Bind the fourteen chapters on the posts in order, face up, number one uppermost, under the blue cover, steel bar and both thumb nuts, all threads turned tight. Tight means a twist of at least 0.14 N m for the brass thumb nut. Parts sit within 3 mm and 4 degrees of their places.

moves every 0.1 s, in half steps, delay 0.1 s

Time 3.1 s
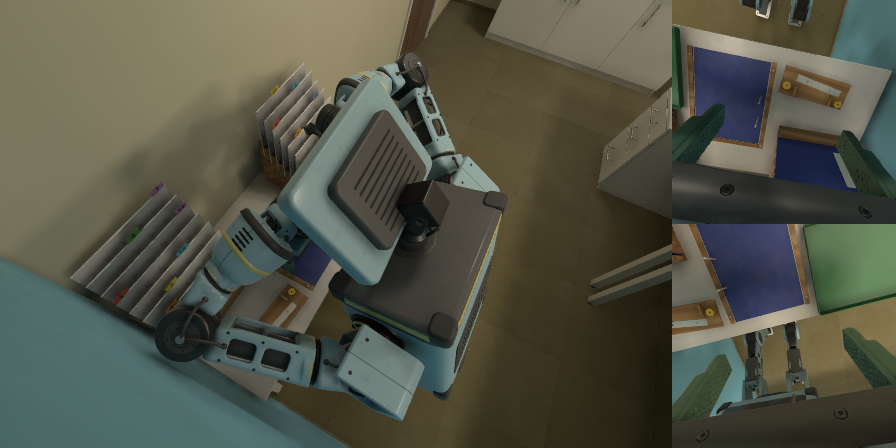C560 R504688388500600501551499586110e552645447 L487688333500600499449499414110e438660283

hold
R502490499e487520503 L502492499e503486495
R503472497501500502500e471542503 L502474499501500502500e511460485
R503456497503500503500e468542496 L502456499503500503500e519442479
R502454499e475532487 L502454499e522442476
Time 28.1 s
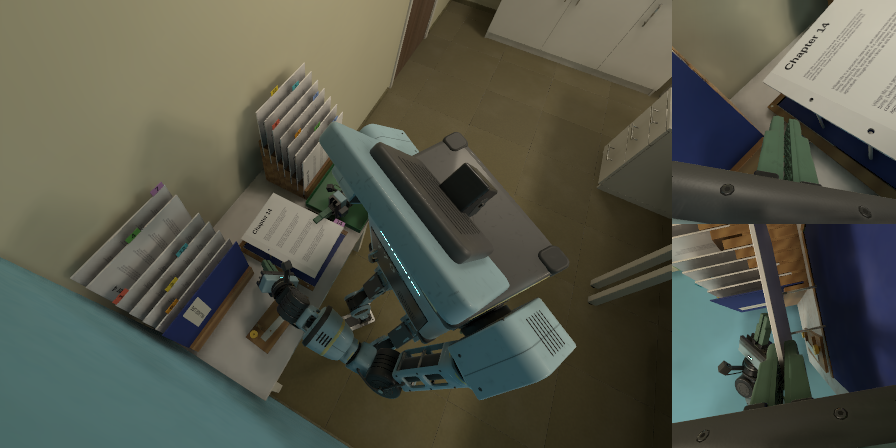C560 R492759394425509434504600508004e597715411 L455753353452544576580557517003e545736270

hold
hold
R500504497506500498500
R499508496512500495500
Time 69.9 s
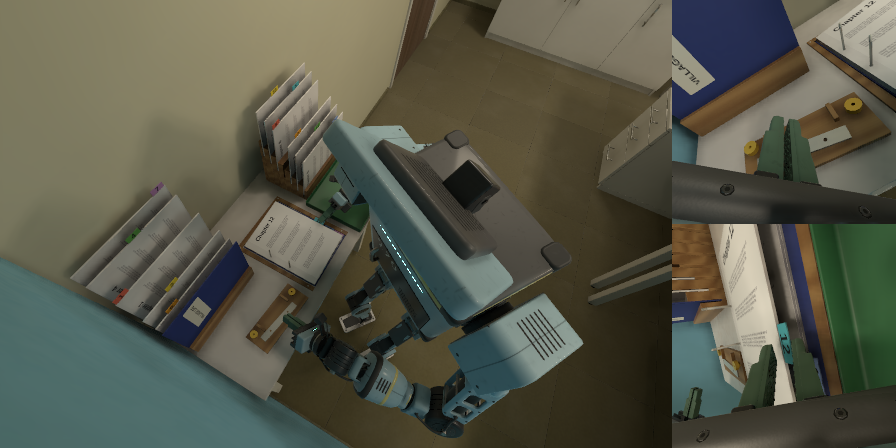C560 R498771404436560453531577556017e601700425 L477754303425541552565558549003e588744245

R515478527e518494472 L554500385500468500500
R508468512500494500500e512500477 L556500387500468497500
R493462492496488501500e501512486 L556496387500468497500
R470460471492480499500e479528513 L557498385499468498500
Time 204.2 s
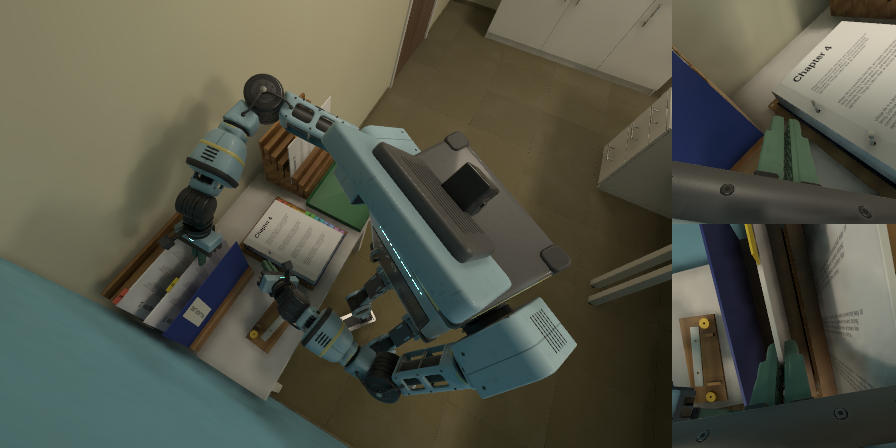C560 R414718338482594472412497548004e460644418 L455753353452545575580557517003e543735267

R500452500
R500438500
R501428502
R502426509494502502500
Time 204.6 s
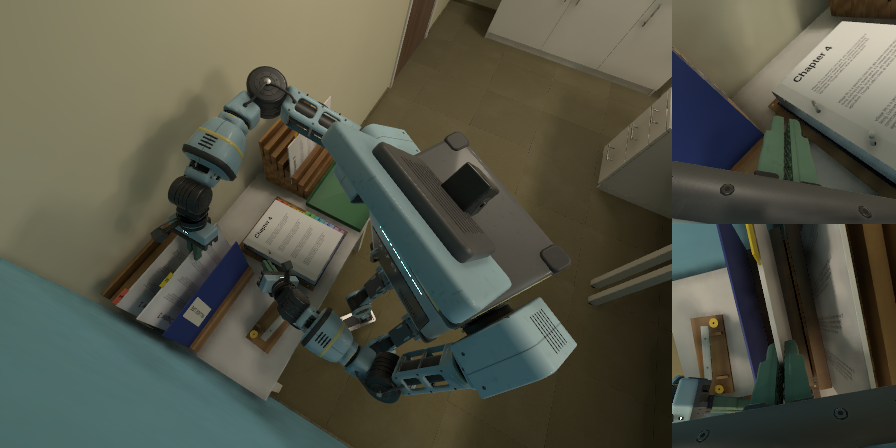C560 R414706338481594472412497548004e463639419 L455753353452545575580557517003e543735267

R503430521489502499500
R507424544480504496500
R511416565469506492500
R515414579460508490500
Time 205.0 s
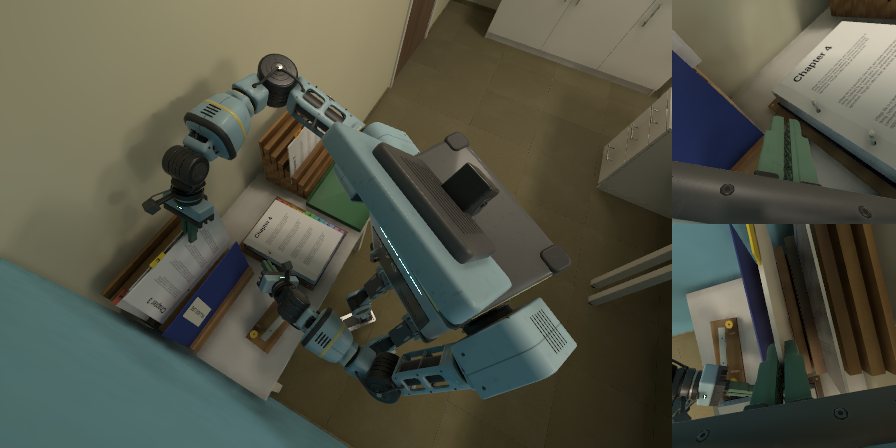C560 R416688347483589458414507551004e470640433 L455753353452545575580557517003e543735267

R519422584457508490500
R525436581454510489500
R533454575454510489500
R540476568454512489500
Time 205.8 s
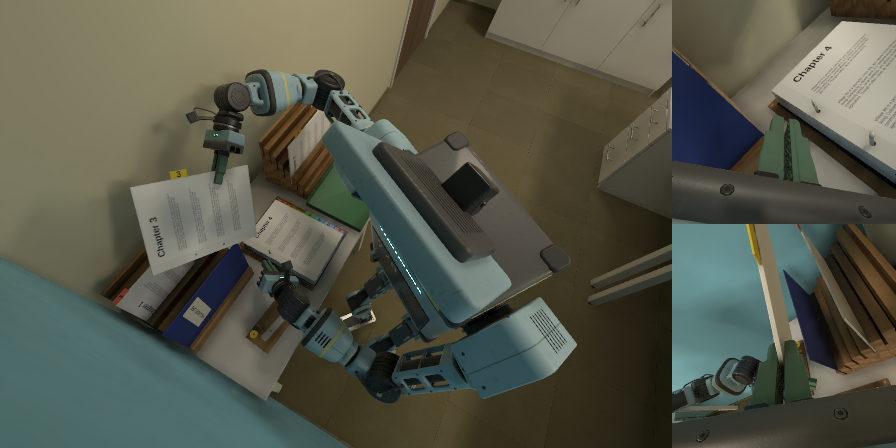C560 R434678376481546414429554545004e505678464 L455753353452545575580557517003e543735267

R579568540461522489500
R581574536464524486500
R582578535467524486500e661592473
R582576535470524486500e664570457
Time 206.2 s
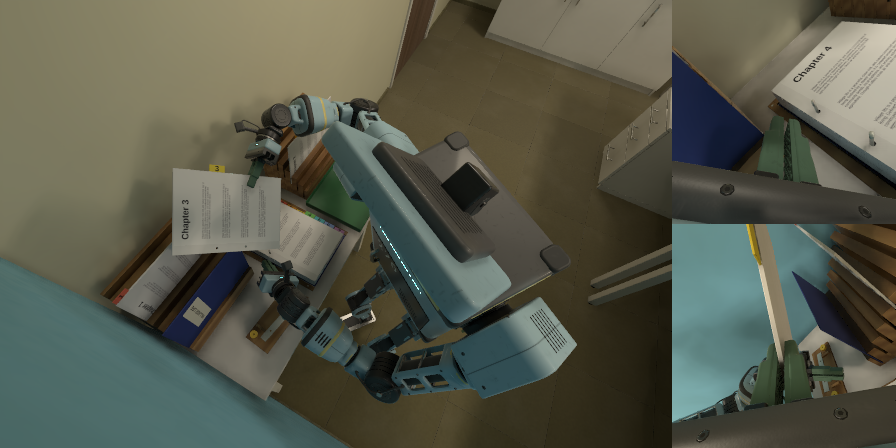C560 R451694385467524409443572539004e539701463 L455753353452545575580557517003e543735267

R582578535470526484500
R580580534470528481500
R578584533472528479500
R577586529472528477500
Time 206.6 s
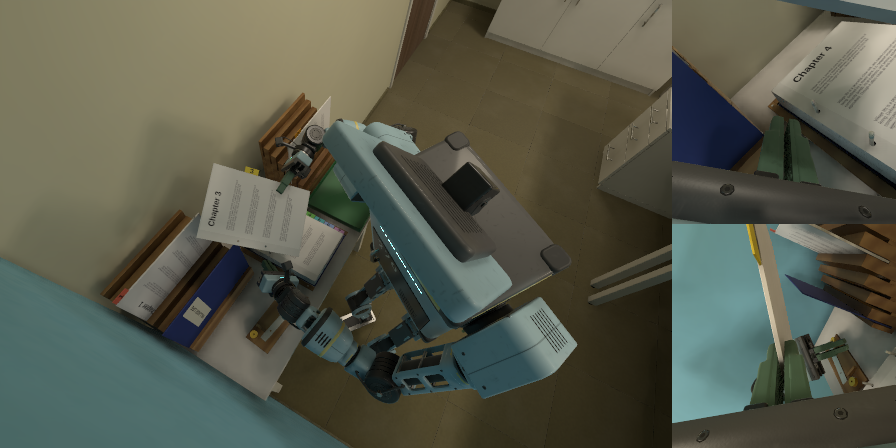C560 R469712392450510414461586532004e573712445 L455753353452545575580557517003e543735267

R575588523474528475500e615500401
R567592514474530472500e598490405
R561592503475528471500e578488412
R556594494478528471500e557490416
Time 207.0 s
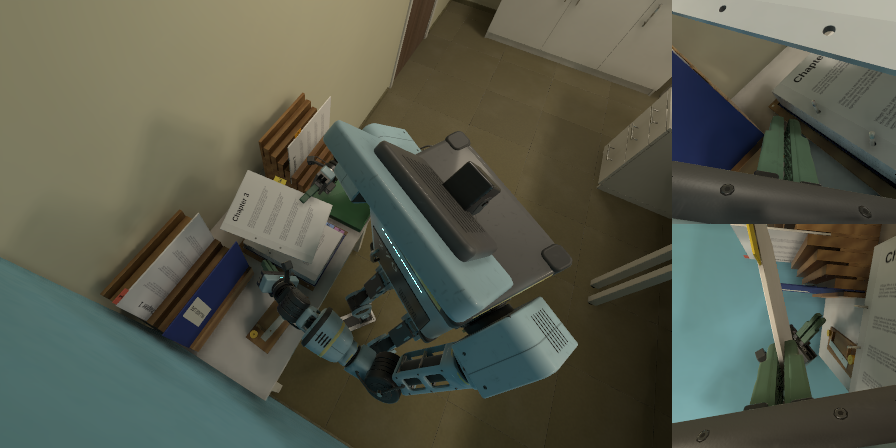C560 R484732395433506426487597520004e595711424 L455753353452545575580557517003e543734267

R551594488479526473500
R535584488486518480500
R518568493491508489500
R506554498
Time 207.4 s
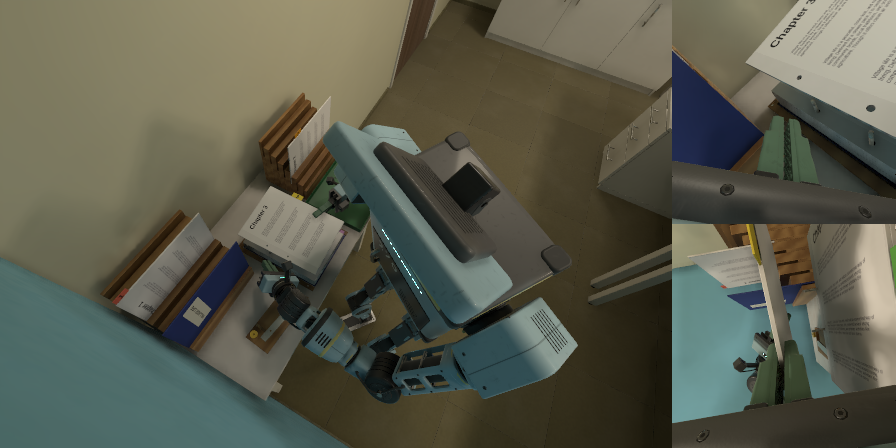C560 R492751393424509435504599509004e601712411 L455753353452545575580557517003e543734267

R502536499
R500516500
R500504500
hold
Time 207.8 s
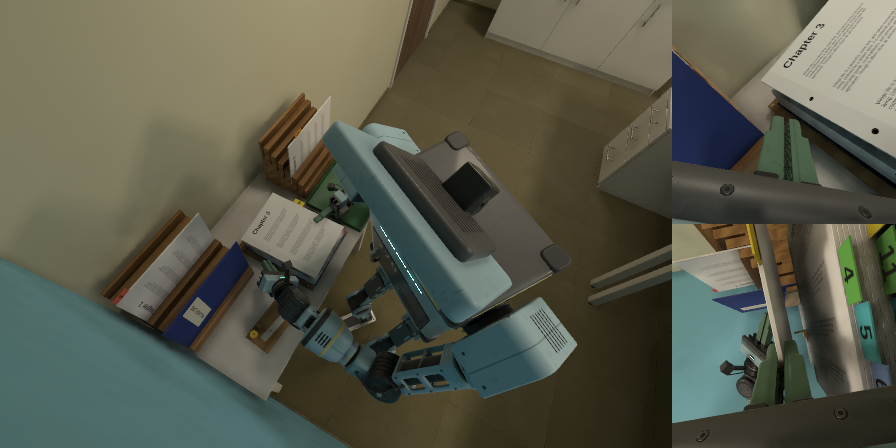C560 R492756393425509435505599509004e599714410 L455753353452545575580557517003e543734267

hold
R500500500498504501500
R501502502
R500502500498504501500
hold
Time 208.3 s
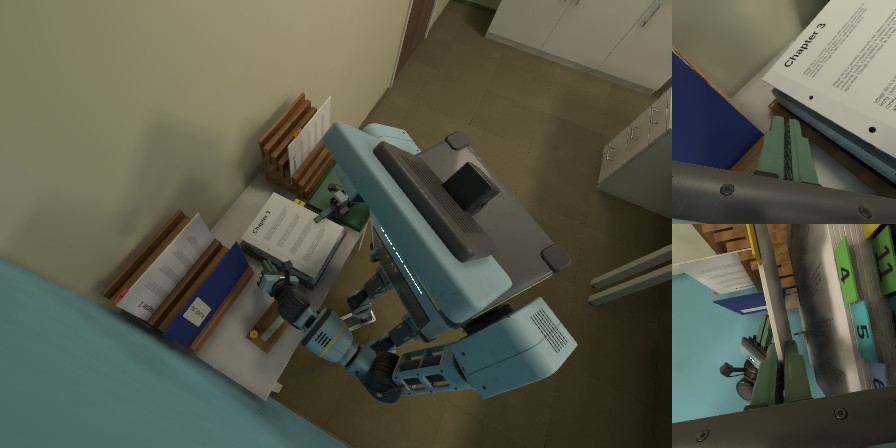C560 R492756393423509437505600509004e600714408 L455753353452545575580557517003e543735267

hold
hold
R501500502
R504504502
R503508500
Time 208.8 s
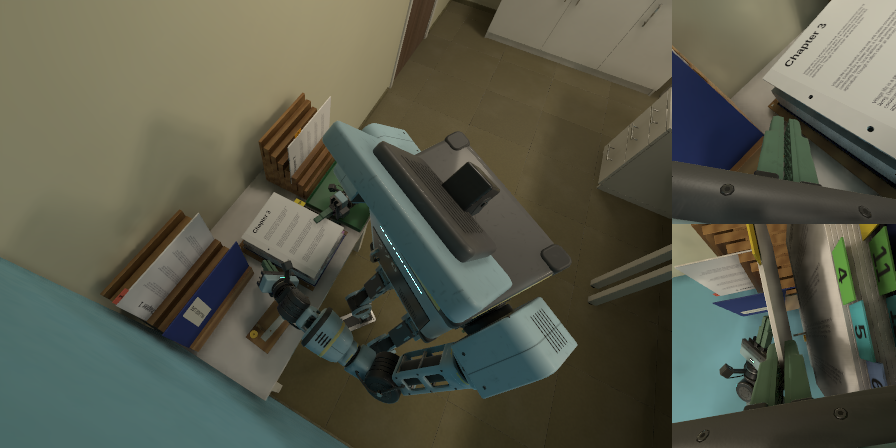C560 R492757393423509437505600509004e600714408 L455753353452545575580557517003e543735267

R500508500
R499510498
R499512498
hold
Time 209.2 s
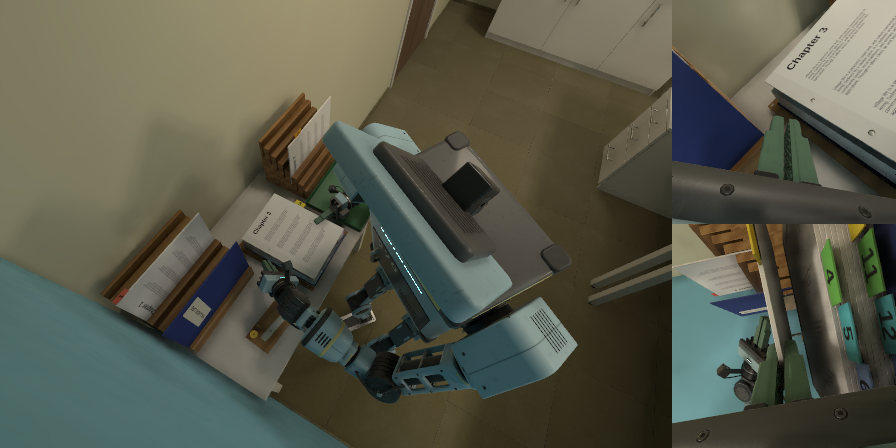C560 R492759393423509437505600508004e599716407 L455753353452545575580557517003e543735267

hold
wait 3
R502498499
hold
hold
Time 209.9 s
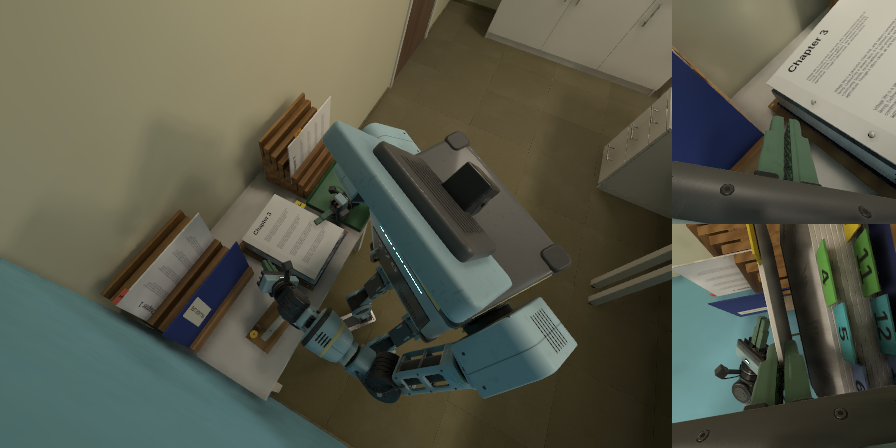C560 R492759393423509437505600509004e599716407 L455753353452545575580557517003e543735267

hold
R500502500506498498500
R499504498513498494513
R500502497509500495500
hold
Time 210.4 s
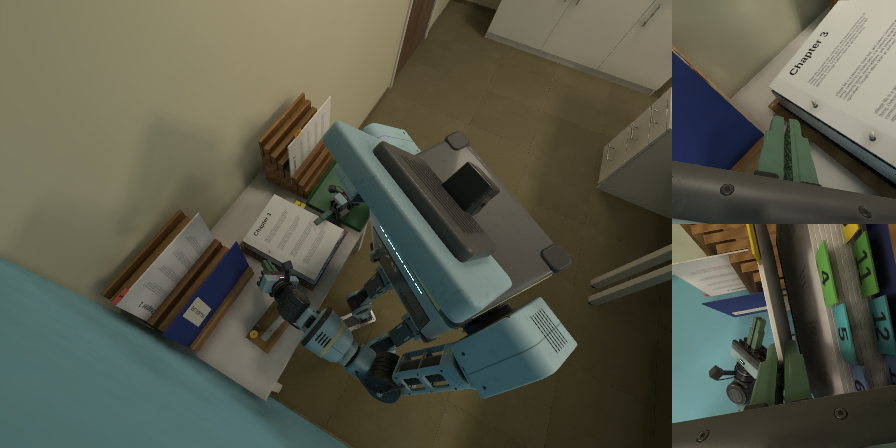C560 R492760393423515437508599514014e600714409 L455753353452545575580557517003e543734267

hold
hold
hold
R505506509506500498500 L508500485500498500500
R511512519510500494500 L518500466500496500500
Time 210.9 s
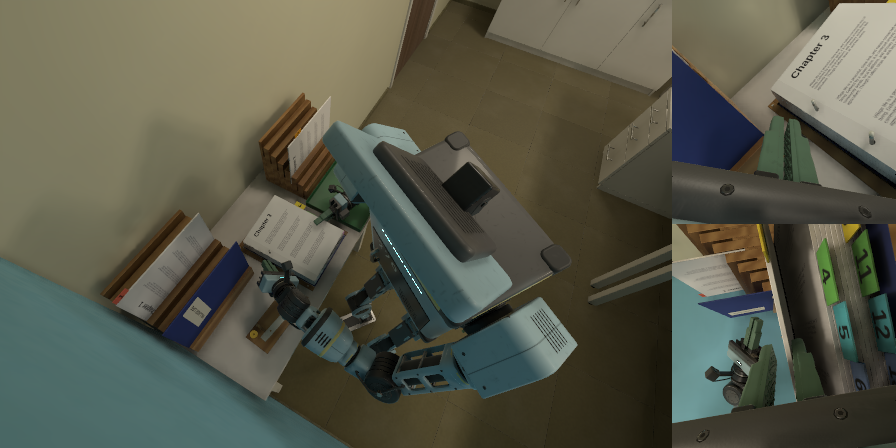C560 R492760393423516438508599515017e600714409 L455753353452545575580557517003e544735266

R519512531512500492500 L529502441501492502500
R525508542512500492500 L537504421504486502500
R526498543509500495500e510472521 L544506401504478502500e585530443
R521488537 L549506392504474502500e599528444
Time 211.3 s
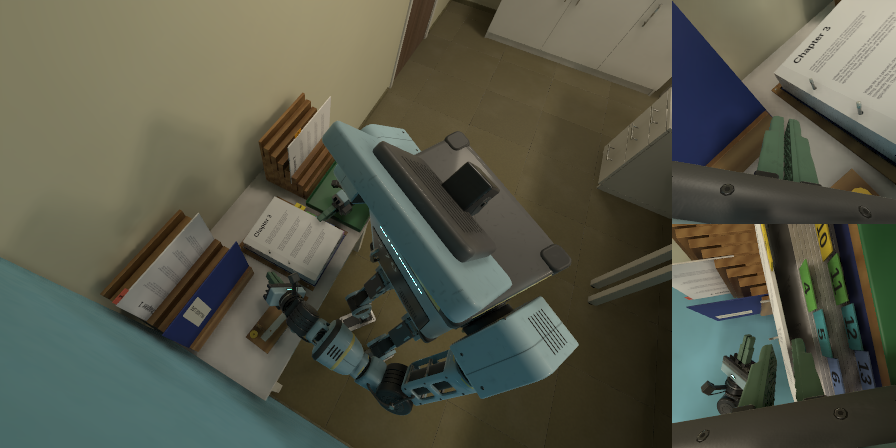C560 R496762399424524439513597523017e601710411 L460753341447544572578558523003e553739259

R518478524503496500500 L551504390503472503500e606522454
R515468511502492499500 L551504388503470503500e609514462
R503460492502486499500 L553504386501470502500e609506467
R492458472502476499500e491490529 L553504386503470500500e607500471
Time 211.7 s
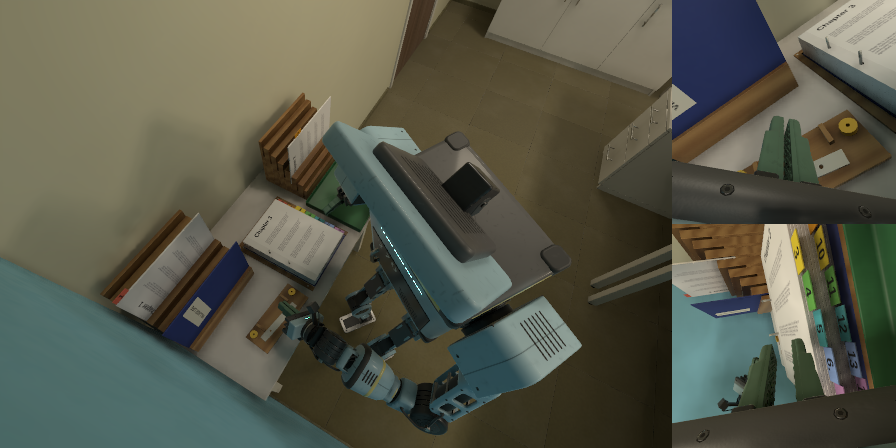C560 R501757404427527437513596526017e604703417 L473754313430541558569558543003e582744246

R480458452502466499500e474508541 L554502388503468500500e605494478
R469462437504458499500e457512566 L554500388500468500500e602488484
R462472428506456498500 L556498387499468498500e597482488
R459486422506456498500 L557498388499468496500e593476489
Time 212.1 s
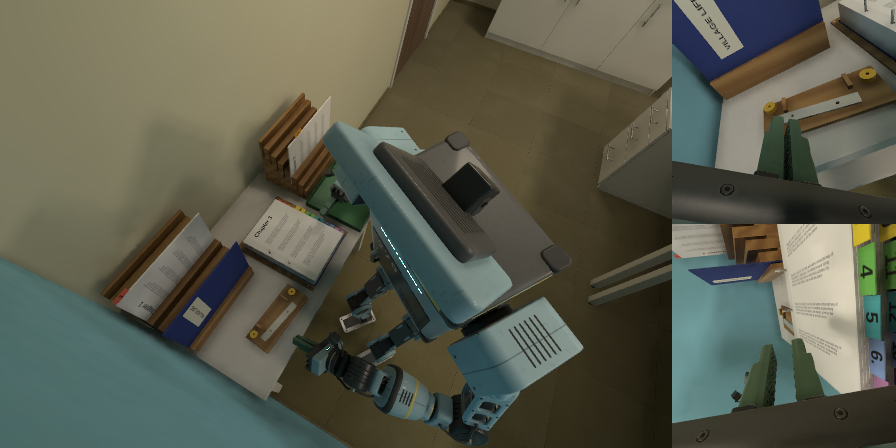C560 R495748393447530420507595531017e594705431 L485754288418541541558558558003e604741241

R460498416507454496500 L558498387499468496500e590472491
R464506415512454495500 L557496388497470497500
R471508417516456494500 L553498396497474497500
R478506419518458493500 L547498410499480498500
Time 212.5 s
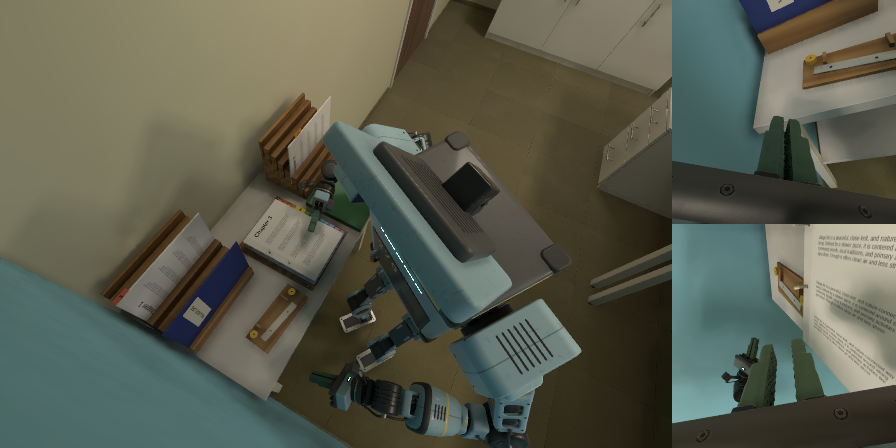C560 R487748374479537410497592539017e568712448 L498753264413544521545557569003e623734239

R488504418522460492500 L536500432502486499500
R497498423525464492500 L522500455502492499500
R505490432523468493500 L509500477
R507484444522474495500 L502500493
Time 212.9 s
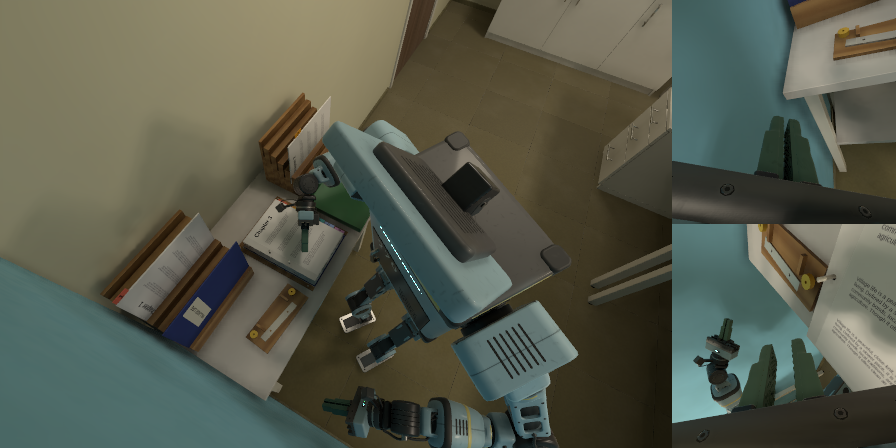C560 R485748357507553415490585552017e535714455 L504753250412545513539557572003e629729236

R506480461517482496500
R505480478511488498500
R505486490
hold
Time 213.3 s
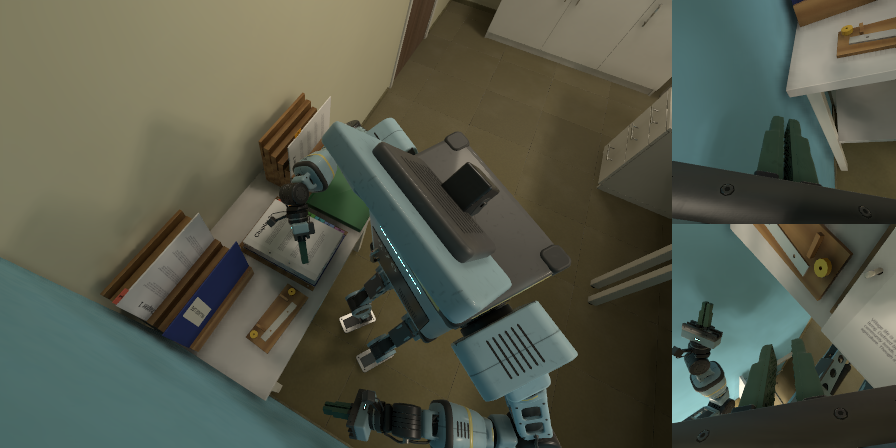C560 R486744350519562424484579560017e521713455 L504753250412545513539557572003e629729236

hold
hold
R499500498 B500500499
B500499494
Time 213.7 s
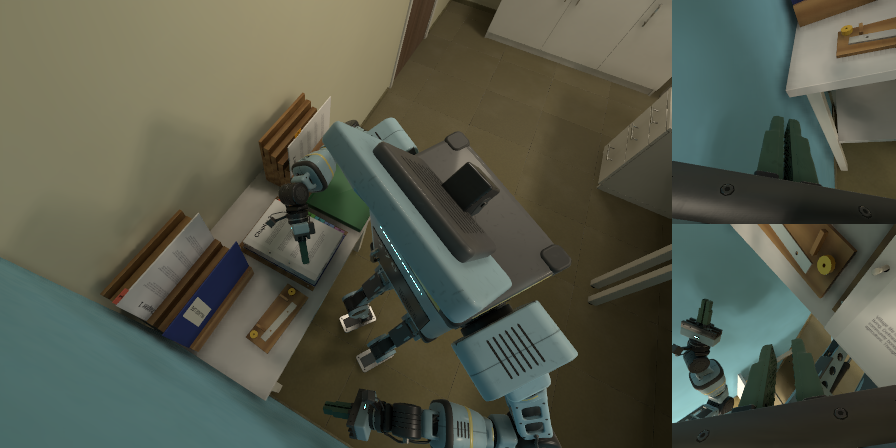C560 R487744350519561423484579559017e521713455 L504753250412545513539557572003e629729236

B501497485
B502494474
B503491464
B503489454
